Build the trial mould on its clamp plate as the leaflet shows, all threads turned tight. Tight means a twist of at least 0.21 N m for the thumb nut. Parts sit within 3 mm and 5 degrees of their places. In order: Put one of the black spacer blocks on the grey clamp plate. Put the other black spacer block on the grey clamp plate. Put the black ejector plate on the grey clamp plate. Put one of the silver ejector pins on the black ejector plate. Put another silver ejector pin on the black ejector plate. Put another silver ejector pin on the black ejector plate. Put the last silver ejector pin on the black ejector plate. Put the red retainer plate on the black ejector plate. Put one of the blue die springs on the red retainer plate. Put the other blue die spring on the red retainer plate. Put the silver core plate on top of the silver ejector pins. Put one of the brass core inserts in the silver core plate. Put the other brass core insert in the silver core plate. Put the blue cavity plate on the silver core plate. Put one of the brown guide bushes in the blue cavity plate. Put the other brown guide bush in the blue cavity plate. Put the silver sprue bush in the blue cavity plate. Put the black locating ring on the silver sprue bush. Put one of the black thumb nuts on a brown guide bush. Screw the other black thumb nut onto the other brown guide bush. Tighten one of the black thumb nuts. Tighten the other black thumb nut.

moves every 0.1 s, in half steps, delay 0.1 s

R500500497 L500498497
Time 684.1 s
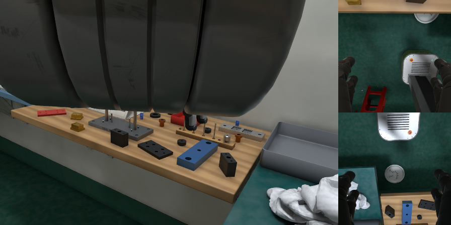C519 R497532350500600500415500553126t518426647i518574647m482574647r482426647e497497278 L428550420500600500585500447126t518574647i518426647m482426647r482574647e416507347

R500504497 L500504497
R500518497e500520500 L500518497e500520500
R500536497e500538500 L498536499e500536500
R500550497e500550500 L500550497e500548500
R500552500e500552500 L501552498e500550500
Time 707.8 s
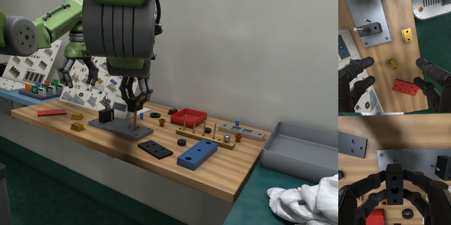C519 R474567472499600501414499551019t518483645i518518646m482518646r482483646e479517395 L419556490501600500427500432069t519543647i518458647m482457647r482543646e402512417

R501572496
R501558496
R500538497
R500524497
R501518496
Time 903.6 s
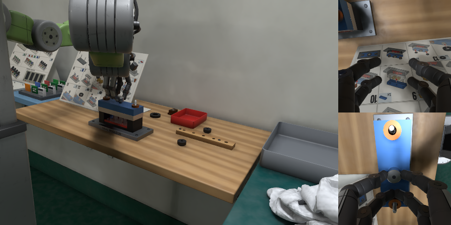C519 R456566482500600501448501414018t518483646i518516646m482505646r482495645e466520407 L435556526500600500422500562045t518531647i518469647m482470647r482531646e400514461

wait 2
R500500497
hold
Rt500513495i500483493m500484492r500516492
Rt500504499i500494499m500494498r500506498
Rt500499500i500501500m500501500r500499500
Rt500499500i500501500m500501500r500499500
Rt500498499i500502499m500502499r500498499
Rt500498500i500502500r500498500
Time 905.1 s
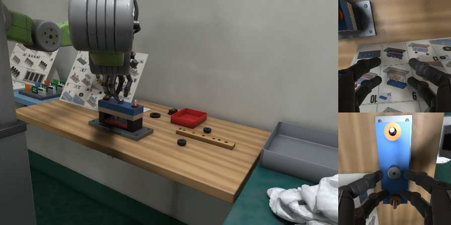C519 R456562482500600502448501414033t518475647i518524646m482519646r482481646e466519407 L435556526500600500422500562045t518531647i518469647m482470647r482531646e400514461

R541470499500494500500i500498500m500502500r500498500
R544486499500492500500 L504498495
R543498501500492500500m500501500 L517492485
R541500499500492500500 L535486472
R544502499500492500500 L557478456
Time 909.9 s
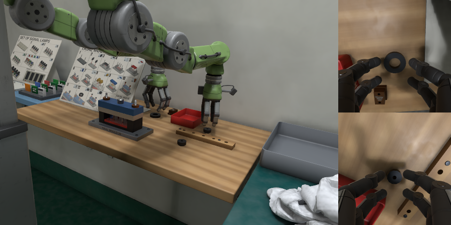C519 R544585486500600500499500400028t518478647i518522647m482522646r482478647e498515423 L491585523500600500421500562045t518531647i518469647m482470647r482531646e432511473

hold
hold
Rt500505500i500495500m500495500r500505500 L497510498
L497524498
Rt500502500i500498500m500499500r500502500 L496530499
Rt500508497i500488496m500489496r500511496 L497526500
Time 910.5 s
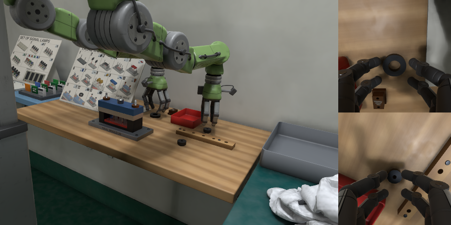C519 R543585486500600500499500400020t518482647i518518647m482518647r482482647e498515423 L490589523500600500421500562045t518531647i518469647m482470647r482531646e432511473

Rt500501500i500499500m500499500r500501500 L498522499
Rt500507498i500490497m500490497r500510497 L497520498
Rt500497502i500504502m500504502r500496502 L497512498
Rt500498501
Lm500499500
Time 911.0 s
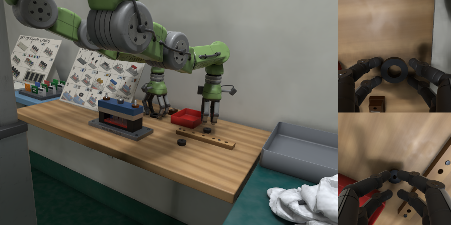C519 R543585486500600500499500400011t518485646i518513645m482513645r482487645e498515422 L490594523500600500422500562045t518531647i518469647m482470647r482531646e433512474

hold
Lt500497500i500503500m500503500r500498500
Lt500492500i500509500m500509500r500492500
Lt500488500i500512500m500512500r500488500
Lt500495500i500512500r500489500
Lt500501500i500506500m500501500r500495500
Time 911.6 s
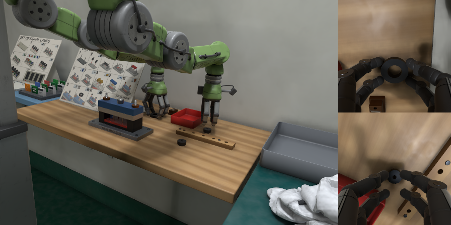C519 R543585485500600500499500400017t518483647i518516647m482517647r482483647e498515423 L491593523500600500421500562034t518524647i518474647m482475647r482526647e433512474

Lt500497499i500503499m500503499r500499500
L496502499t500490497i500510496m500511496r500491497
Lt500484495i500518493m500519493r500483494
Lt500482494i500523491m500524491r500478491
hold
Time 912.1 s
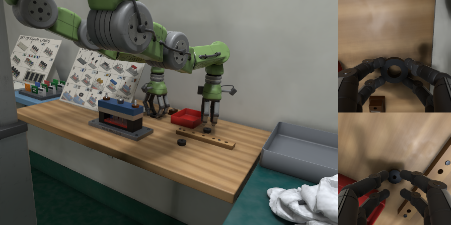C519 R543585486500600500499500400017t518483647i518516647m482517647r482483647e498515423 L491594523500600500421500562029t518523647i518477646m482477646r482521646e433512474

L497496498r500480492
L498484496
L504474495
L513474490
L520480485
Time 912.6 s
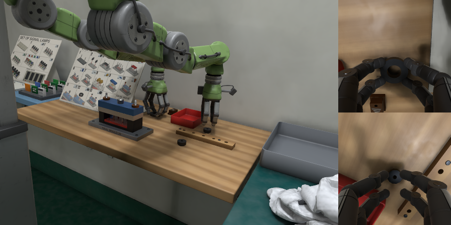C519 R543585486500600500499500400017t518483647i518516647m482517647r482483647e498515423 L491591523500600500422500562028t519522647i518478646m482477646r482520646e433511474

L509472482
L492456481
L472444468
L456436453e454526459
L444436438
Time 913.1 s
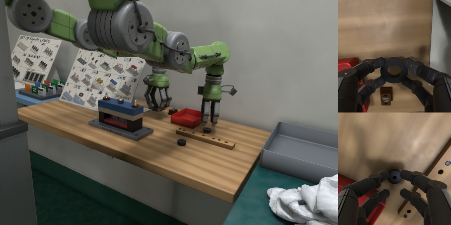C519 R544585486500600500499500400017t518483647i518516647m482517647r482483647e498515422 L491583518500600500421500562028t519522647i518478646m482477646r482520646e431512469

L439440432
L439444429
L439446429
L439450429
L437452428
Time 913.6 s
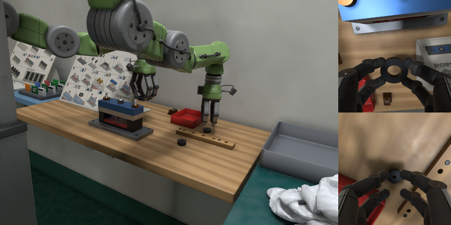C519 R543585485500600500499500400017t518483647i518516647m482517647r482483647e498515423 L477568501501600501421500562028t519522647i518478646m482477646r482520646e415517455

L437454428
L437460431
L447478441
L460496454
L477518471
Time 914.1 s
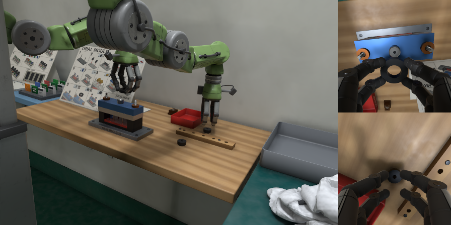C519 R543585485500600500499500400017t518483647i518516647m482517647r482483647e498515423 L462557484501600501422500562028t519522647i518478646m482477646r482520646e399515442

L490532487
L495526496
L498510499
hold
hold
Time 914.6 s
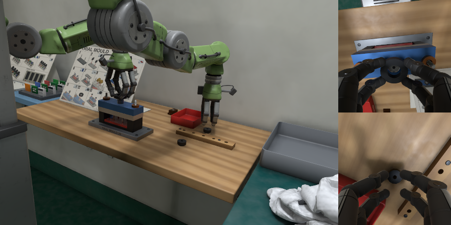C519 R543585486500600500499500400017t518483647i518516647m482517647r482483647e498515423 L459562481500600500421500562028t519522647i518478646m482477646r482520646e396517440

L497502498
L498506499
L498510499
L500510500
L500510497
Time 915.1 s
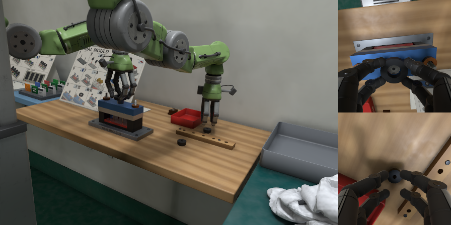C519 R543585486500600500499500400017t518483647i518516647m482517647r482483647e498515423 L459564481500600500422500562028t519522647i518478646m482477646r482520646e395517440

Re502498501 L498512499e502514501
L497512498
L498512499
hold
L498502499
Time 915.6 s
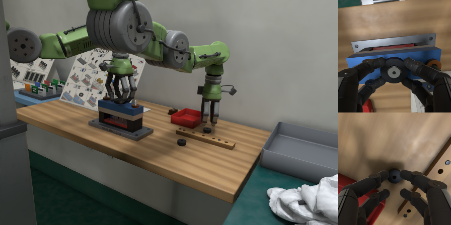C519 R543585486500600500499500400017t518483647i518516647m482517647r482483647e498515423 L459567481500600500421500562028t519522647i518478646m482477646r482520646e395520440

hold
Li501522492m501522492r501481492
R498500499 L498500499t499487496i501517495m501517495r501485495
R498512499 Lt500496499i500506499m500506499r500495499
R498524499 Lt500501500i500499500m500499500r500501500
R498530499 Lt500501500i500499500m500499500r500501500
R498528499 Lt500501500i500498500m500498500r500501500
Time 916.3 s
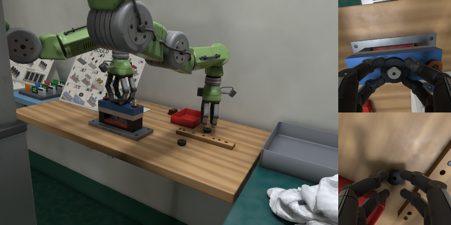C519 R543587486500600500499500400017t518483647i518516647m482517647r482483647e499515423 L459567481500600500422500562030t519523647i518477647m482476647r482522646e395520440

R498524499 Lt500502500i500498500m500498500r500502500
R498520499 L498498499t500505500i500495500m500495500r500506500
L498490499t500506500i500494500m500494500r500507500
R498504499 L498480499t500504500i500496500r500505500
L498476499t500501500i500499500m500499500r500502500
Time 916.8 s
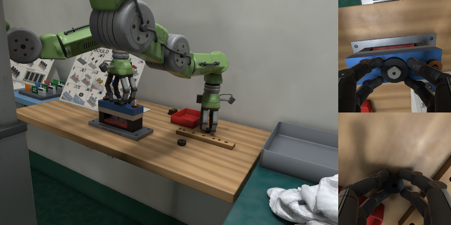C519 R543593486500600500499500400017t518483647i518516647m482517647r482483647e499517424 L459567481500600500421500562040t519528647i518472647m482472647r482527646e395520440

L497476498
hold
Ri500501500 L498494499m500501500
hold
hold
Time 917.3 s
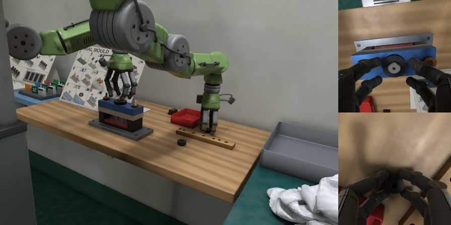C519 R543593486500600500499500400017t518483647i518517647m482517647r482483647e499517424 L459563481500600500422500562043t519529647i518471647m482471647r482529647e396518440

L498498499
hold
Rt500505500i500495500m500495500r500505500
hold
Rt500505500i500495500m500495500r500505500
Rt500505500i500495500m500495500r500505500
Rt500501500i500494500m500495500r500505500
